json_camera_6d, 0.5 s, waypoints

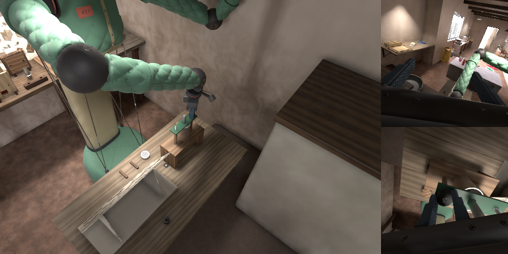R 8 -66 1152, -6 65 76, -16 74 -65, 28. L 279 -630 858, -22 78 -59, -97 -20 10, 110. Camera 1084, 6 -65 -76
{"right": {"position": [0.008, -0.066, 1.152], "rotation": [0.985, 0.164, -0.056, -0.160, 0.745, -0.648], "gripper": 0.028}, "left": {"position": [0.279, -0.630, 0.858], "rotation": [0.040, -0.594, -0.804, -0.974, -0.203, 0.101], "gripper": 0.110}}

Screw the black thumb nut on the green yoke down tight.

{"right": {"position": [0.007, -0.067, 1.152], "rotation": [0.304, 0.735, -0.606, -0.950, 0.189, -0.247], "gripper": 0.000}, "left": {"position": [0.279, -0.630, 0.858], "rotation": [0.042, -0.594, -0.803, -0.974, -0.204, 0.101], "gripper": 0.110}}
